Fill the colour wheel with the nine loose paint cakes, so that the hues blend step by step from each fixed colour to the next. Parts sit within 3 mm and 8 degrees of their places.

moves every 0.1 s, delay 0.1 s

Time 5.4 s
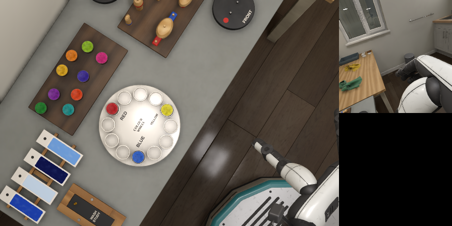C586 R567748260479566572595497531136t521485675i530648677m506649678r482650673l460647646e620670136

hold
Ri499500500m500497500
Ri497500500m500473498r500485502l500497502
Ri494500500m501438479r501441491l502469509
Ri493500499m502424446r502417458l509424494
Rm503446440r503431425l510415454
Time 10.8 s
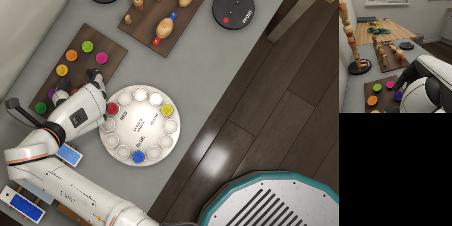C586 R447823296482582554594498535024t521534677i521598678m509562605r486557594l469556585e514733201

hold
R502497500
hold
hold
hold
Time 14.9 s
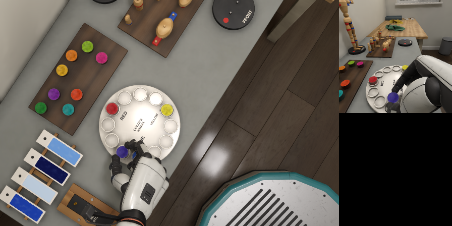C586 R475826249460581543570497571012t521543677i522589678m510564589r486561580l469559573e532690179

hold
hold
R500507500t500506499i500494499
R499513499t500505499i500495499m500499502r499500501l500500501
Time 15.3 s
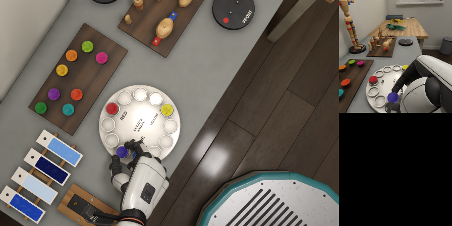C586 R475826249459581542569498572012t521543677i522589678m510564589r486561580l469559573e532689180

R500513499i500495499m500499503
R501509500t501504499i501496499m500499503r500499502l501499502
R501504500m499500503r500499502l501499502
Rm499500503r500499503l501499502
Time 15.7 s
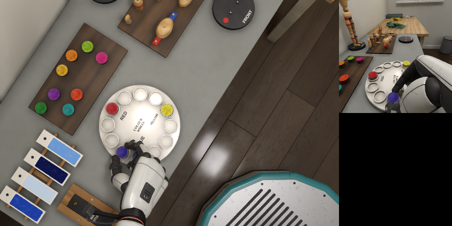C586 R474832249460581542569498572012t521543677i522590678m510563592r486560582l469559574e529693180

Rt500503499i500496499m500500503l501499502
hold
Rm500500502r500500501
Rl501500501
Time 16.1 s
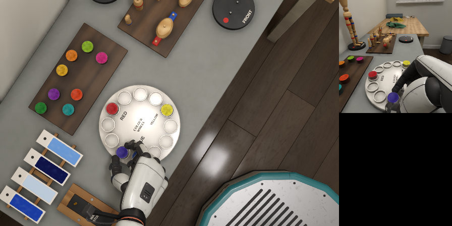C586 R474832249459581542569498572012t522543676i522590678m509562595r486559584l470557577e529693180

R502500500r500500501
Rm500500501
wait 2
Rt500501500i500498500
R501500500t500501500i500500501
Rt500499500i500501500
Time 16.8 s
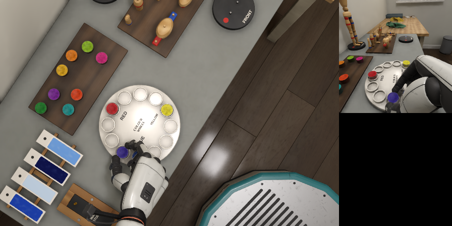C586 R475832249460581542569498572012t521543676i522591678m509562596r486559585l470557577e529693180

Rt500498500i500501500
R501498500t500497500i500502499
R501495500t500497500i500503500m500500499
R502484500t500497500m500500502r500499502l500499502
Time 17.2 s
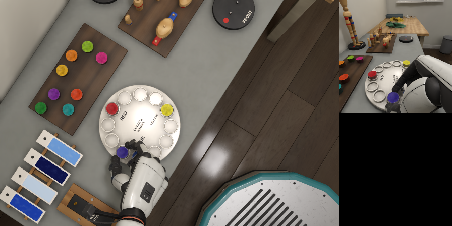C586 R474832249460581542569498572015t521541677i522592678m509562596r486559585l470557577e529693180

R501477501m500499505r500498504
R493483505500496500500i499501500m499500507r500497505l500499502
R483496511500491500500t500499500m499500506r500498504l500500502
R473499518501488500500r500500503l500500502
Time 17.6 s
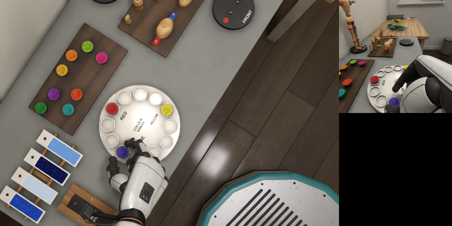C586 R473826250459582540568498574019t521538677i522595678m509561600r486557589l469556579e533689180

R466497521501487500500m500500503r500501502l501500502
R462497523500486501500r500501502l501500502
R460498524500485501500r500500502l501500502
R460498525500485501500l500500502
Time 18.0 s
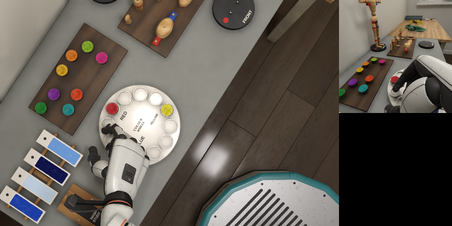C586 R458826258452582532552497585020t521537677i521596678m509561605r486557592l470556582e531692185

R460498525500486501500l500499502
R460498525501486501500
R459498525501485501500
R462499524500486501500i501500500
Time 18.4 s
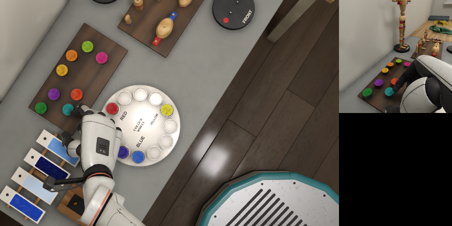C586 R440826269446582521533497594020t521537677i521596678m509561605r486557594l469555584e528699192

R466501521500486502500
R473504517501487502500
R482507512501490501500
R491504506500495501500i499499500
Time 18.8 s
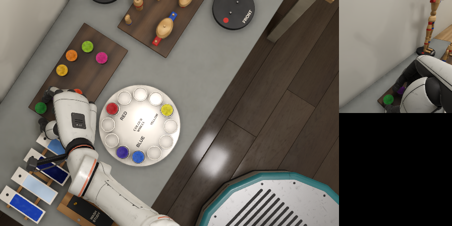C586 R425827277443582509512497599020t521537677i522596678m509561605r486557594l469555585e526707200

R497501501500498501500
hold
hold
R502507500t500503500i500495499
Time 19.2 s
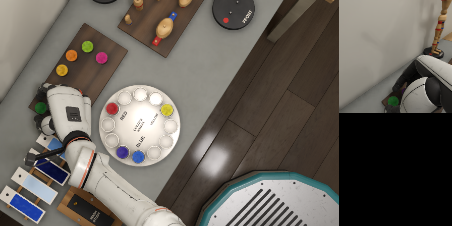C586 R422828278442581507507497600020t521537677i522596679m509561605r486557594l469555585e525709201

R503515500t500505500i500493499
R502513501i500494500
R501505501t500504500i500496500
Rt500501500i500499500
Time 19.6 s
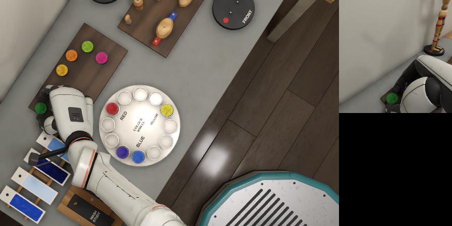C586 R422833279442581507507497600013t521541677i522590678m509561605r486557594l469555585e524712202

Rt500504499i500496499m500500499r500501498l501500499
R501498500t501507498i501493498m500500495r500500496l501501496
R501494500r500500496
R501483499t500508498i501492498m500500495r500500496l501501496
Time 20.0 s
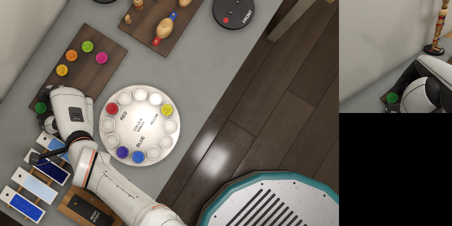C586 R422833279442581507507497600012t521543676i522589678m509562603r486557592l470556583e524712202

R503475499m500500496r500500496l501501496
R512480497500498500500m500500496r500500496
R522491495500496500500m500500496r500501496l500501497
R534496492499494500500m500500496r500501496l500501497
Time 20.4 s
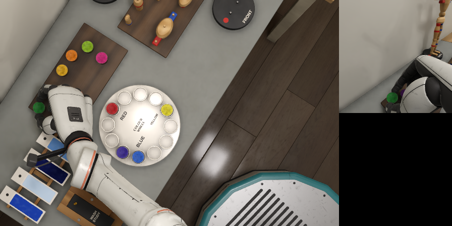C586 R424826278442581507506497600011t521543676i522589678m509562597r486557587l470557578e527706201

R542496490499493500500m500500496r499501496l500501497
R547497490500493500500m500500496r499501496l500501497
R549500488500493500500
R549500487499493499500m500501497r500502498l500501498
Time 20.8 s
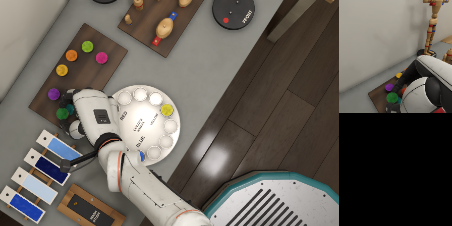C586 R441824274442581501497496600011t521543676i522589678m509562592r486558582l469558574e536696201

R549500487499493499500
R549500488499493500500
R549500488499493500500t501507498m500501499r499502499
R549500488499493499500
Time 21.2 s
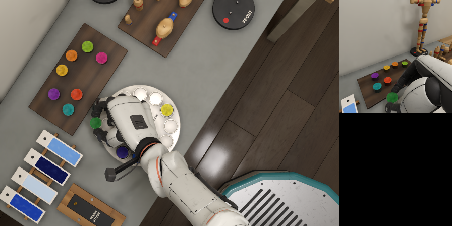C586 R462824268442582496487496599012t521543676i522589678m509563589r486560580l469559572e547688202

R549500488499493499500
R549500488499492500500
R549500488499492500500
R545501489500493500500
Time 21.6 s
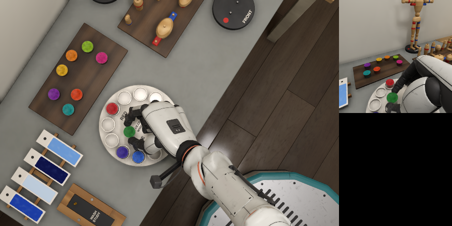C586 R483824262444582489477497597012t521543676i522589678m509564589r485561579l469559572e558682203

R542503489500493499500
R532503492499494499500
R523503495499495500500
R512502497
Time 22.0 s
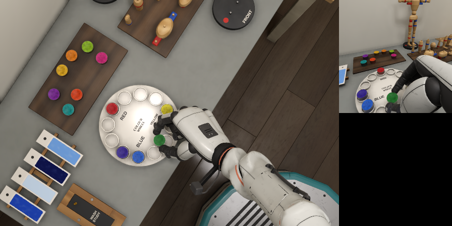C586 R500825258446583484468497595012t521543676i522589678m509564589r485561579l469559572e567680205

hold
hold
R500499500500499499500
R500499500
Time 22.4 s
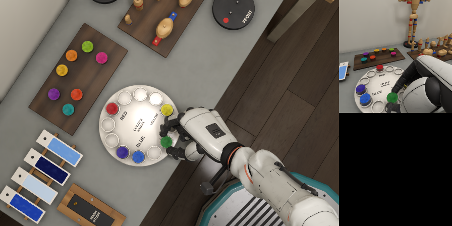C586 R503826257446582482465497594012t521543676i522589678m509564589r485561579l469559572e569680207

hold
hold
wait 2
R500500500
hold
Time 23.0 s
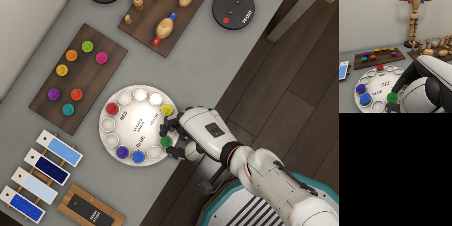C586 R503826257447583482464497593012t521543676i522589678m509564589r485561579l469559572e569680206

hold
hold
R501507499t501506499i500494498m500500501
R500514500t501505499m500500502r500500501l501499501
R500514500i501495499m500499503r500499502l501499502
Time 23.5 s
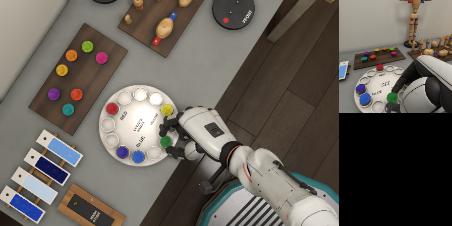C586 R503827257447583482465498593012t521543676i522589678m509564589r485561579l469559572e568681208

R500509500t501505499m500499503r500499503l501499503
R501504500i501496499m500499503
Rt500504500m500500503r500499502l501499502
Rr500499502
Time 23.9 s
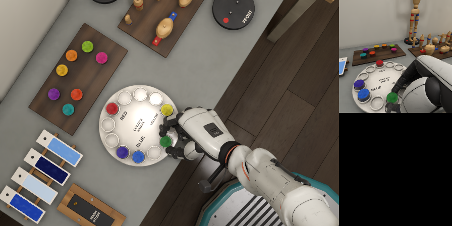C586 R503832257447583482464498593012t522542676i522589678m510562592r486560582l469558575e566684212

Ri500496499m500500502l501499502
Rt500503499i500497499l500500501
Rt500501500i500499500m499500500r500500499l500501500
R501498499t500499500i500501500m500500499l500501499
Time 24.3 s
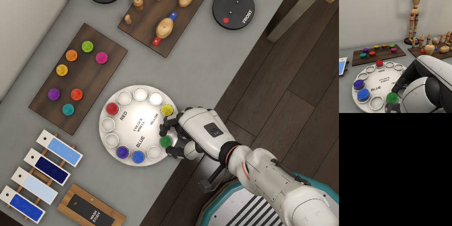C586 R503832257447583482464498593012t522542677i522589678m510562595r486559585l469557577e566684212

Rt500498500i500501500
Rt500498500i500502500
R500499500t500497500i500503500
R500496500t500497500i500504500m500500502r500500502l501499501
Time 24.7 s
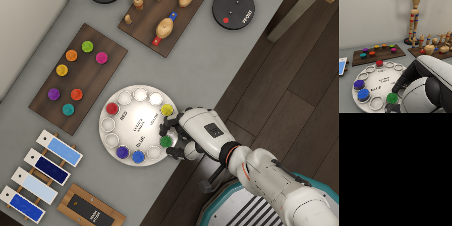C586 R503832257447583482465498593015t521540677i522591678m510562594r486559583l469558576e567684211

R501486500m499500506r500499505l500499502
R499478500i499502500m499500507r500499506
R491484505500498501500m499500507r500499507l500500502
R480496510500495501500m500499505r500499504l501500502
